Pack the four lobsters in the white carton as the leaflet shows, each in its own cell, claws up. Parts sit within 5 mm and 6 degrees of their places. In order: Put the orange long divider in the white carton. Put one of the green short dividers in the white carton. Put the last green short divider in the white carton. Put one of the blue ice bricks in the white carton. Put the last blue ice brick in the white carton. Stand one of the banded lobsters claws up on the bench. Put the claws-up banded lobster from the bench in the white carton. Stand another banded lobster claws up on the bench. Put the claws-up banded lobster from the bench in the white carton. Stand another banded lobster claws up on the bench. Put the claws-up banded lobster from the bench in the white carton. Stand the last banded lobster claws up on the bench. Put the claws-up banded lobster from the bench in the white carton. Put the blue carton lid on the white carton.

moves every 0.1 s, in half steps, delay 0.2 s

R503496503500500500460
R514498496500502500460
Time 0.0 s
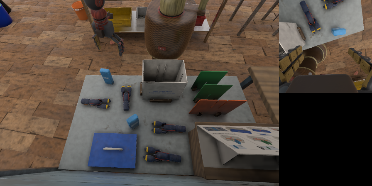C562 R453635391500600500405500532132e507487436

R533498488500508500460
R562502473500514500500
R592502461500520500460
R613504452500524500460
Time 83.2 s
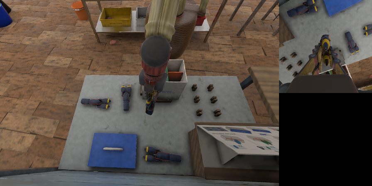C562 R510627314500600499414500551016e534508407

R506424582503566500500
R505438593503566500500
R506452605502564501500
R507466616501564498500
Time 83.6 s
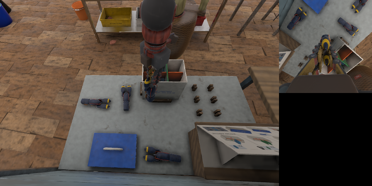C562 R511610328499600499445500583016e537496423

R507480619501562498500
R507490610503556500500
R506494589503542500500
R504498562503530500500
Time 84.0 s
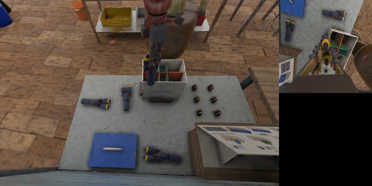C562 R512605350500600499485501599016e542488442

R501496534503518500500
R500498516
R499496504500502500500
hold
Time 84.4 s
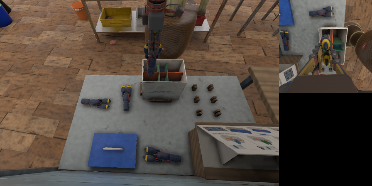C562 R513605361499600500503500600016e543487448

hold
hold
hold
hold
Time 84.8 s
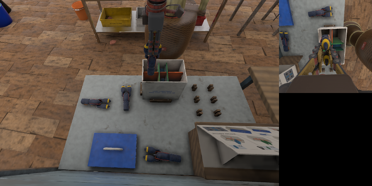C562 R513605361499600500504500600016e543487449

hold
hold
R499496504
hold
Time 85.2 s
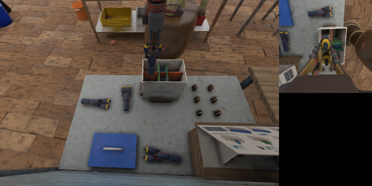C562 R513605361499600500504500600016e543487448

hold
R500506503498500499500
R502520504497502497500
R501536506
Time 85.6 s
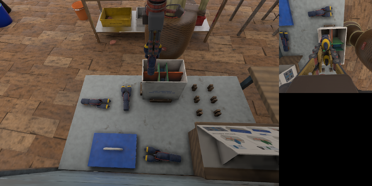C562 R513605361499600500504500600016e543487449

R499544504
R497558503
R499572502
R499588504
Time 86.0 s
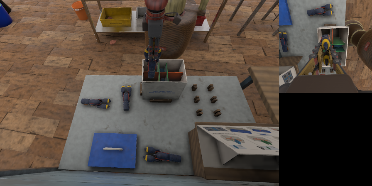C562 R513615361501600499504501600016e542489445

R499596504
R501602506
R499602504
R499602504
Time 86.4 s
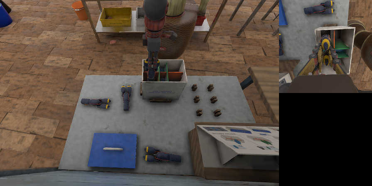C562 R513633361501600499504501600016e539494438

R499600504
R499596504
R499590504
R499568504
